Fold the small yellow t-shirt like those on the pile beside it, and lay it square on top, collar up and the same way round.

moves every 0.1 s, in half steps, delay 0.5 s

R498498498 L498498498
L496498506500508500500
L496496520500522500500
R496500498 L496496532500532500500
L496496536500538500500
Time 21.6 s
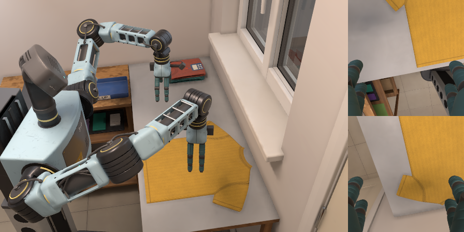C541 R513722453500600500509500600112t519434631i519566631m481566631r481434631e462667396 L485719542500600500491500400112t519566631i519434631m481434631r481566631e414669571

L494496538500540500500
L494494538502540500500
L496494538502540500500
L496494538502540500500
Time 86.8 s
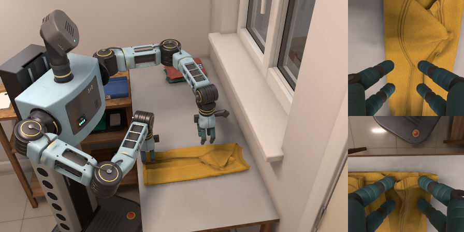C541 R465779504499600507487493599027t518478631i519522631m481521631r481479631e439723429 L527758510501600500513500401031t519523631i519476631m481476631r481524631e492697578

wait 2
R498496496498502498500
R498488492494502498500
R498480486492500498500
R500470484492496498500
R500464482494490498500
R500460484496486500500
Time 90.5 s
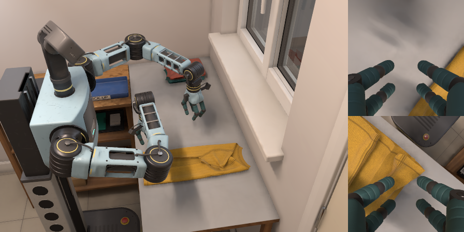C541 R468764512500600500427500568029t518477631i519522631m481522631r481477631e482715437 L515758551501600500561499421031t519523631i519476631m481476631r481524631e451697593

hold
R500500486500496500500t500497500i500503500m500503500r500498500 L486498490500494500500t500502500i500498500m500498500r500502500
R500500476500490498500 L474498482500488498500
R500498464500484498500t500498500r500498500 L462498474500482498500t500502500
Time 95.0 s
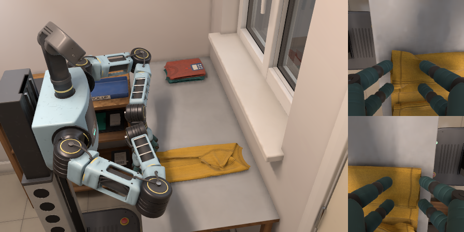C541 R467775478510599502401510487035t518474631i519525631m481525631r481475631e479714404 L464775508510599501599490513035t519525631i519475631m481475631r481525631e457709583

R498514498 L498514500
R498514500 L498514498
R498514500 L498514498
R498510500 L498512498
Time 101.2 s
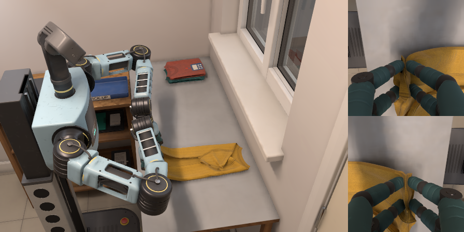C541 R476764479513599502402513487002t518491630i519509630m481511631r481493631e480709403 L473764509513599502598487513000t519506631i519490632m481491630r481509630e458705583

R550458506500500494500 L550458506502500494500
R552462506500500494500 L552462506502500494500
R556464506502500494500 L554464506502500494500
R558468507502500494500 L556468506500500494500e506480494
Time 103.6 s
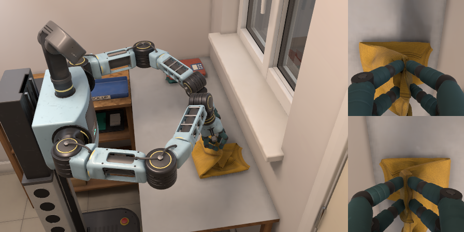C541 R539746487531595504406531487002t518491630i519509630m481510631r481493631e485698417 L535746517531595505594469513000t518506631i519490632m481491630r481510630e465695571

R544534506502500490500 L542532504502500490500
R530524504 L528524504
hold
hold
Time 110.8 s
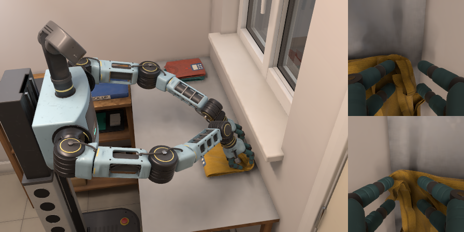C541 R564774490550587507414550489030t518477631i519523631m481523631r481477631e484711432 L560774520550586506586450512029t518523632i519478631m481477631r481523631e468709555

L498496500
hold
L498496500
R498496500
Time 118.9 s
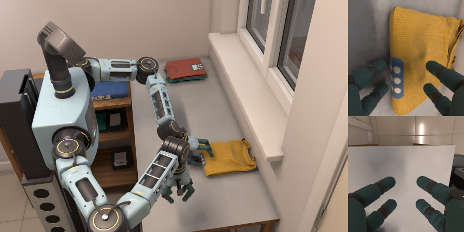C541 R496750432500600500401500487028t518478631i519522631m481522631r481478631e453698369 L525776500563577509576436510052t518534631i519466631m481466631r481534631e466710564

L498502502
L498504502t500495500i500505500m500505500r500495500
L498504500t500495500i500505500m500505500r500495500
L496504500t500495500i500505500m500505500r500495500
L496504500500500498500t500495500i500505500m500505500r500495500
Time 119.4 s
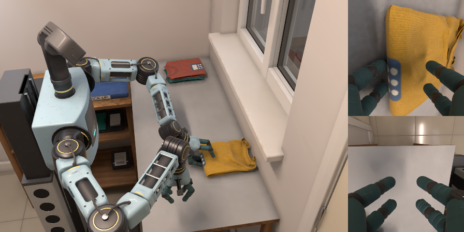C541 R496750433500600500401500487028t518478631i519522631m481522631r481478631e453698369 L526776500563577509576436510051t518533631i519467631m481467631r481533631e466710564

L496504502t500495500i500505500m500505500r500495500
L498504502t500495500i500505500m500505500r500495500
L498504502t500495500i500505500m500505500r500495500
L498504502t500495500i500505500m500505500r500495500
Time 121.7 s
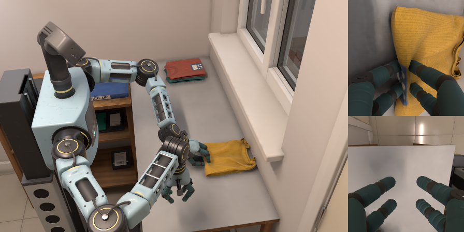C541 R496750432500600500401500487028t518478631i519522631m481522631r481478631e453698369 L525780500564576508576436510002t518507631i519489632m481492632r481510632e466712564

hold
L500492502
L502482502500500504500
L506474502498498506500
L506468502498498508500
L506464502498498510500
L506460502498500510500
L508458502500500510500
L508456502500500512500
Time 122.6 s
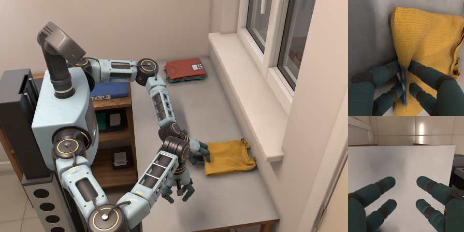C541 R496750432500600500401500487028t518478631i519522631m481522631r481478631e453698369 L526778500563578508577437510002t518507631i519489632m481492632r481510632e466711564

L506454502498500512500r500461472
L506452502498500514500
L506450504498500514500
L506448504498500516500
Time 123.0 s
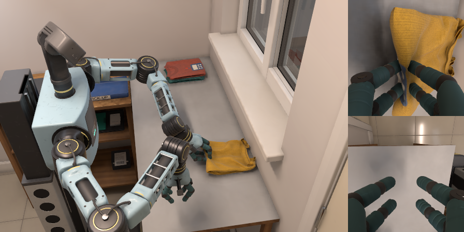C541 R496750432500600500401500487028t518478631i519522631m481522631r481478631e453698369 L527772500558581507580441511002t518507631i519489632m481492632r481510632e466708565

L506446502498498516500
L506446502498500518500
L504444502498500518500
L504444502496500518500
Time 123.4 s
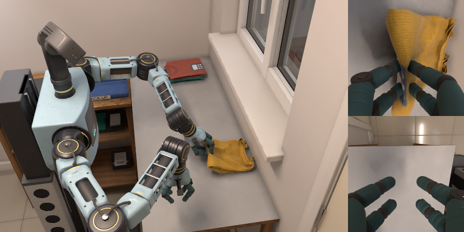C541 R496750433500600500401500487028t518478631i519522631m481522631r481478631e453698369 L528763500551586507585449511002t518507631i519489632m481492632r481510632e467704565

L504442502498500518500
L504442502498500518500
L502442502498500518500
L500442502498500518500
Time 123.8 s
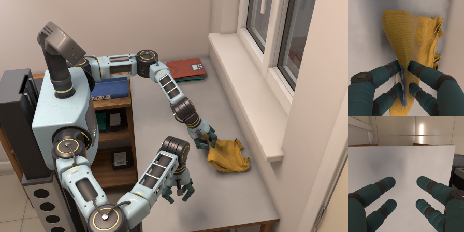C541 R496750432500600500401500487028t518478631i519522631m481522631r481478631e453698369 L529755500543590506590457512002t518507631i519489632m481492632r481510632e468700564

L496444502498500518500
L494444502496500518500
L490446500496500518500
L488446500498500518500
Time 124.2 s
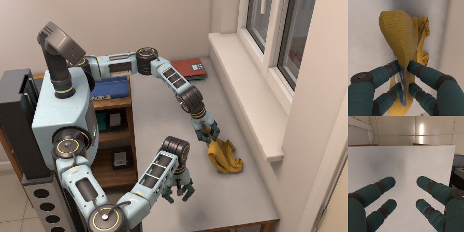C541 R496750432500600500401500487028t518478631i519522631m481522631r481478631e453698369 L530745501531595504594468513002t518507631i519489632m481491632r481510632e468696561

L486448500498500518500
L486448500498500518500
L484450500498500516500
L484450500498500514500i500540471
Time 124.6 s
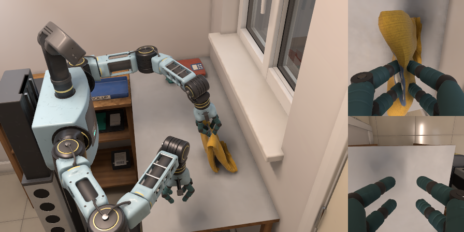C541 R496750433500600500401500487028t518478631i519522631m481522631r481478631e453698369 L529736500521598502597479513002t518506631i519489632m481491632r481509631e469692558

L482452500500500512500
L482454500500500510500
L482456500500500508500
L480458500498500508500
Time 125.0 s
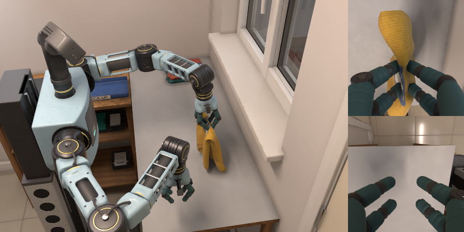C541 R496750432500600500401500487028t518478631i519522631m481522631r481478631e453698369 L527728500512599501598488513002t518506631i519489632m481491632r481509631e469688555

L480460500498498508500t500474484
L480464500498500508500
L482466500500500506500e494478492
L482470500500500504500e494478496
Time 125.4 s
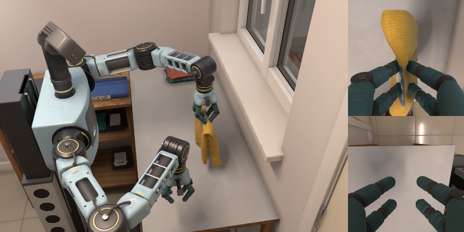C541 R496750432500600500401500487028t518478631i519522631m481522631r481478631e453698369 L524720500506600501599494513002t518506631i519489632m481491632r481509631e469684552

L486480500500500504500e494482496
hold
hold
hold
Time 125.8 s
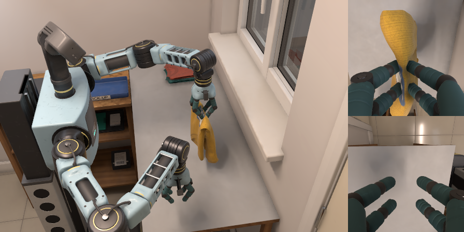C541 R496750433500600500401500487028t518478631i519522631m481522631r481478631e453698369 L522714499502600500599498513002t518506631i519488632m481491632r481509631e468681551

hold
hold
hold
hold
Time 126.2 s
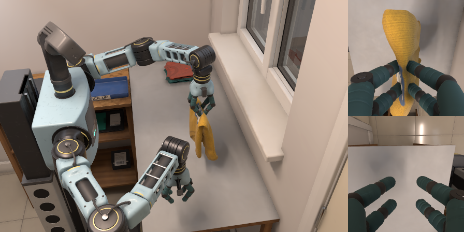C541 R496750432500600500401500487028t518478631i519522631m481522631r481478631e453698369 L520712499500600500599500513002t518506631i519488632m481491632r481509631e468679551

hold
hold
hold
hold
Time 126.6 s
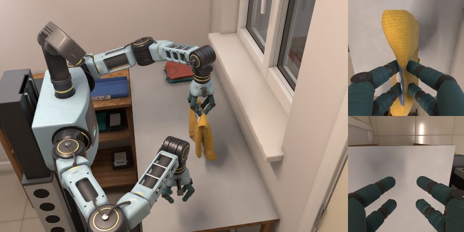C541 R496750432500600500401500487028t518478631i519522631m481522631r481478631e453698369 L520712499500600500599500513002t518506631i519488632m481491632r481509631e468679551

hold
hold
hold
hold
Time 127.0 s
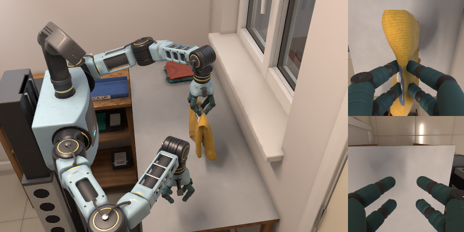C541 R496750432500600500401500487028t518478631i519522631m481522631r481478631e453698369 L520712499500600500599500513002t518506631i519488632m481491632r481509631e468679551

hold
hold
hold
hold
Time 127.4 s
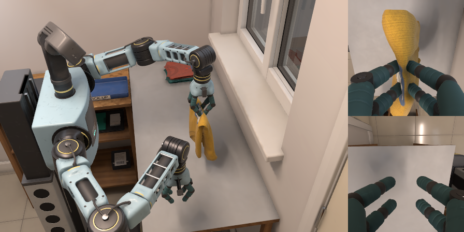C541 R496750432500600500401500487028t518478631i519522631m481522631r481478631e453698369 L520712499500600500599500513001t518506631i519488632m481491632r481509631e468679551

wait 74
B502506503
B506518510
B511532518
B515543524
B518551528
B519555530
B518556530
B517552529
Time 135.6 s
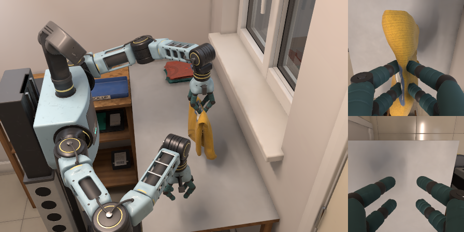C541 R499750442500600501401500484028t518478631i519522631m481522631r481478631e459698379 L521712509500600501599499516001t518506631i519489632m481491632r481509631e467679561

B515545525
B512535520
L498498496 B508522513
B503509505
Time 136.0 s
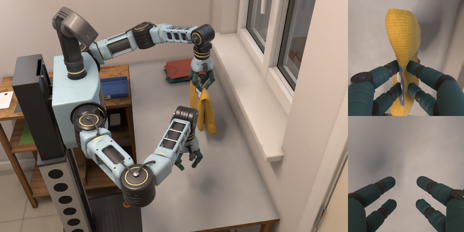C541 R508750482500600500403500475028t518478631i519522631m481522631r481478631e472698410 L523712551500600500597500526001t518506631i519489632m481491632r481509631e464679591

hold
hold
hold
hold
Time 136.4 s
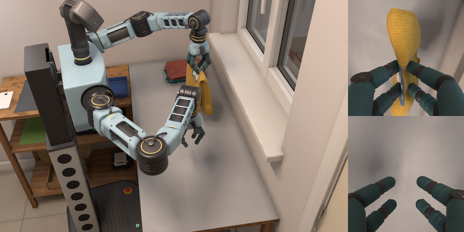C541 R510750503500600499405500469028t518478631i519522631m481522631r481478631e479698431 L522712573500600499595500531001t518506631i519489632m481491632r481509631e461679612

hold
hold
hold
hold
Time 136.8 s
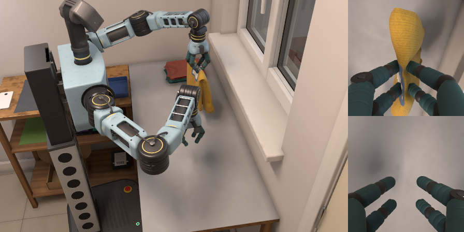C541 R510750500500600500405500470028t518478631i519522631m481522631r481478631e479698431 L522712570500600501595500531001t518506631i519489632m481491632r481509631e461679612

hold
hold
hold
hold
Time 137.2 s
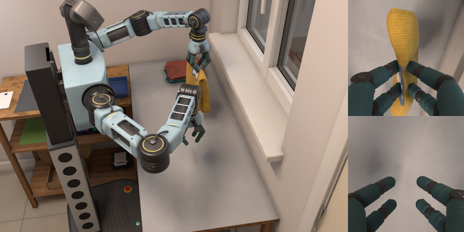C541 R510750501500600500405500470028t518478631i519522631m481522631r481478631e479698431 L522712571500600500595500531001t518506631i519489632m481491632r481509631e461679612

hold
R496496510502500500500t500495500i500505500m500505500r500495500 L492498510
R494494520502502500500t500483500i500517500m500517500r500483500 L486498520e492494522
R492492530504502500500t500472500i500528500m500528500r500472500 L482498530500502500500e486490532
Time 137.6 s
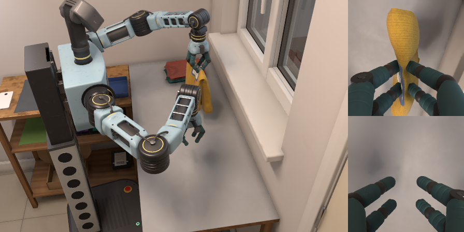C541 R510750501500600500405500470028t518478631i519522631m481522631r481478631e479698431 L522712571500600500595500531001t518506631i519489632m481491632r481509631e461679612

R492492534504504500500t500465500i500536500m500536500r500464500 L480498536e484490536
R492492538506502500500t500473500i500528500m500528500r500472500 L478500538
R492490540506504502500i500520499m500520499r500480499 L478500540500502500500
R492490542506504502500t500493499 L476500542500504500500e478492542
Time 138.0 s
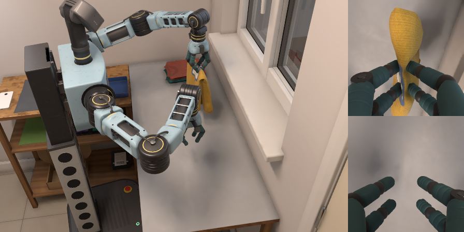C541 R510750503500600501405500470047t518468631i519531631m481531631r481469631e480698432 L521712573500600500595500531001t518506631i519489632m481491632r481509631e460678614

R492490544506504502500 L474500546e476488542
R490490548506504500500 L472498550500504502500e472490544
R490488552508504500500 L472498552
R490488554508504500500 L470498554
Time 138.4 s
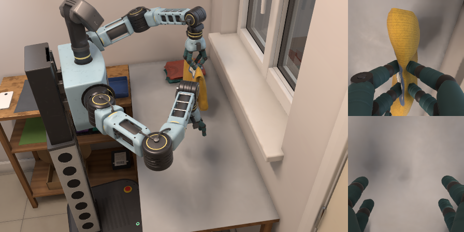C541 R509749508499600503404500471108t518437631i519562632m481562632r481439632e483698435 L518712578501600500595499530001t518506631i519489632m481491632r481509631e457677621

R492490556508504502500 L470500556500504500500
R491490558508504502500 L469500558
R491490560510504502500 L467500560500504500500
R491488562510504500500 L467500562500504502500
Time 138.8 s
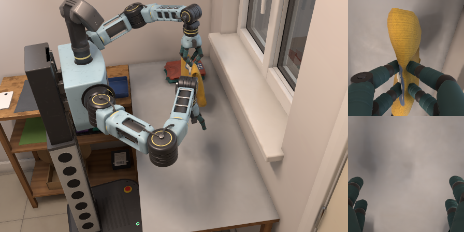C541 R508747516499600507403501474112t518434631i519566631m481566631r481434631e487699439 L514712586500600500596499528001t518506631i519489632m481491632r481509631e453676628

R493488562510504500500 L465500562500504502500
R495490564510504502500 L465500564500504502500
R497492566510506502500 L465502564500504500500
R497492566510506502500 L465502566500504500500
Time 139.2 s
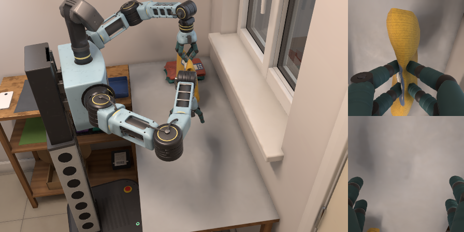C541 R507746526498599511403501476112t518434631i519566631m481566631r481434631e491699445 L510712596501600500597499526001t518506631i519489632m481491632r481509631e447677637

R499492566510506500500 L463502568500504500500
R499492566510504500500 L463500568500504502500
R501492568510504500500 L463500568500504502500
R503494568510504502500e516496550 L463502568
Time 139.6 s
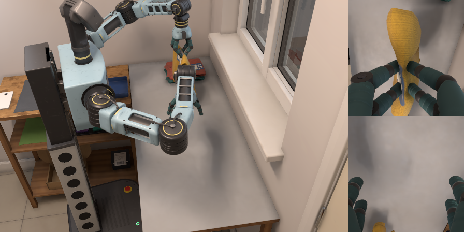C541 R506744537497599517402501479112t518434631i519566631m481566631r481434631e495699453 L504712606500600500597500523001t518506631i519488632m481491632r481509631e440678644

R505494568510502502500 L463502568500504502500
R503494568510502502500 L465502566
R503494566510502500500 L465502566
R503494566510502500500 L465504564500502500500
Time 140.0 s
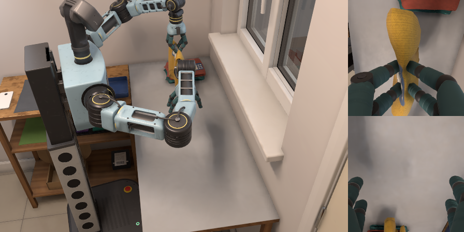C541 R507743550497597523402501482112t518434631i519566631m481566631r481434631e498700461 L498713620500600500598500521001t518506631i519488632m481491632r481509631e433680651

R503494564508502500500 L465504564
R503494564508502500500 L467504562502502500500
R505494562508502500500 L469504562502502500500
R505496560508502500500 L469506560
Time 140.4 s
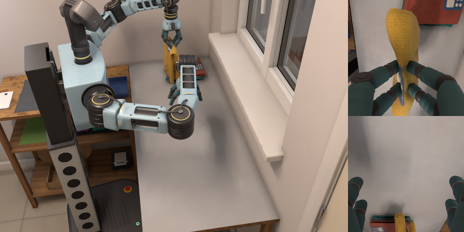C541 R507742561496596527401500483112t518434631i519566631m481566631r481434631e500699470 L493713630500600499598500519001t518506631i519488632m481491632r481509631e425682656

R503496558508502502500 L469506558500502500500
R504496556508502502500 L472506554
R504496554508502500500 L472504552500502500500e470502508
R504498550508502500500 L474504550
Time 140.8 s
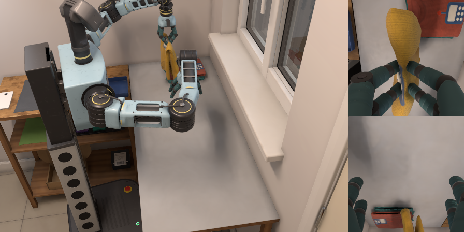C541 R508741572496595531401501484112t518434631i519566631m481566631r481434631e501700479 L488715641500600499598500518001t518506631i519488632m481491632r481509631e417685659

R504498548508502500500 L474504548502502500500
R502498546508502500500 L476506544
R502498544508502500500 L478504542502502502500
R502498540 L480504538
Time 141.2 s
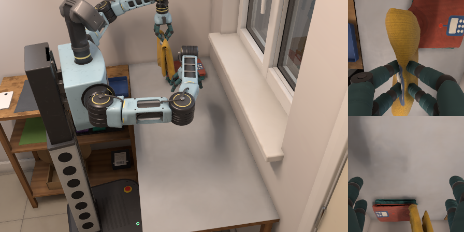C541 R510741582495594535401500485112t518434631i519566631m481566631r481434631e501700488 L483716651500600499599500517002t518506631i519488632m481491632r481509631e411686661

R502498538506502500500 L480504536500502500500
R502498534 L482504534500502500500
R502498530504500500500 L484502530
R502498518504500500500 L488500518
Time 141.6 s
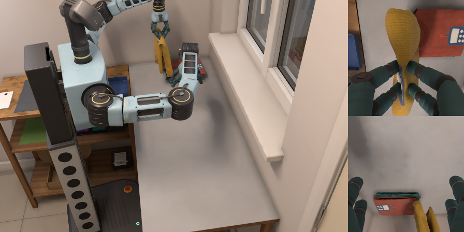C541 R510741592495592539401500486112t518434631i519566631m481566631r481434631e500700494 L479717660500600500599500516002t518506631i519488632m481491632r481509631e406687662

R500498508
hold
hold
hold
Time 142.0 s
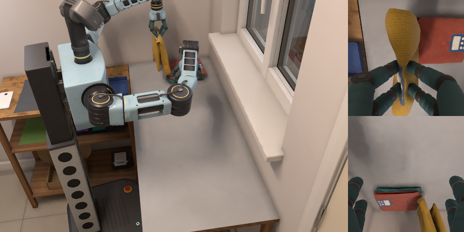C541 R511741597495591541401500487112t518434631i519566631m481566631r481434631e499700500 L476718666500600499599500515002t518506631i519488632m481491632r481509631e404688662

hold
R498500496 L500498496
R500500494 L500498494
hold
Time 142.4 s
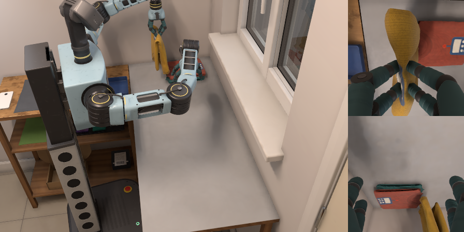C541 R511740599494591542401500487112t518434631i519566631m481566631r481434631e499700501 L475718667500600499599500515002t518506631i519488632m481491632r481509631e403688663

hold
hold
hold
hold
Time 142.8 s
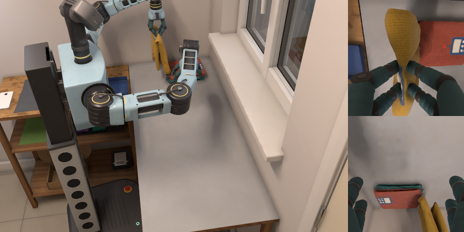C541 R511741599495591542401500487112t518434631i519566631m481566631r481434631e499700501 L475718667500600499599500515002t518506631i519488632m481491632r481509631e403688663

hold
hold
hold
hold
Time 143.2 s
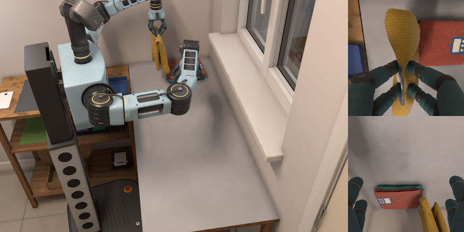C541 R511741598495591542401500487112t518434631i519566631m481566631r481434631e499700500 L476718666500600499599500515002t518506631i519488632m481491632r481509631e403688662

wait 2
L498502494
L498508492500500502500
L500514490500500504500
L502516490500500506500
L504514490500500506500
L506514490500500506500
